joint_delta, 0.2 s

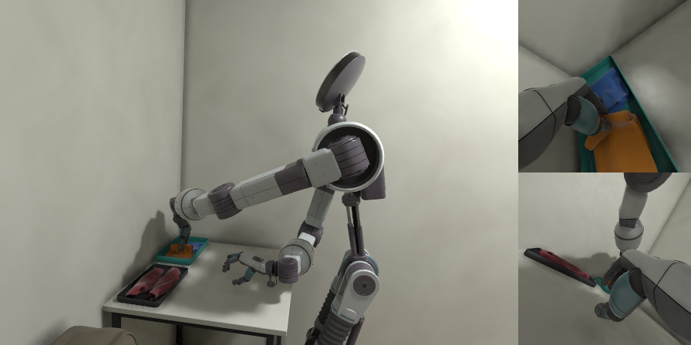R joints 22 21 -81 111 -68 -98 90, 427 42 63, 69 -20 -70, 67 -20 72, 44, tips 21 26 154, 30 90 155, 6 90 155. L joints 74 -6 -82 42 -104 54 141, 760 -241 45, 7 22 -97, -15 97 20, 0, tips 22 -48 155, 34 -65 156, 6 -63 155. Torso joints 552. Base. Camera 112 1401 704, 16 -98 -14, -98 -17 6

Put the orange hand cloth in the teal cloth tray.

R500500500500500500500501t500500500i500500500m500500500 L497499506495506494490500t500483494i495511496m500504498 B500500500
